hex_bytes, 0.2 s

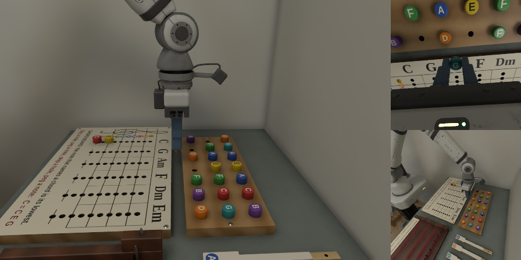R -36 251 566, 0 100 0, 7 0 -100, 21. Camera 305, 1 37 93, 100 -2 0

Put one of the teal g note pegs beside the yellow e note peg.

6696A2800800800800E50
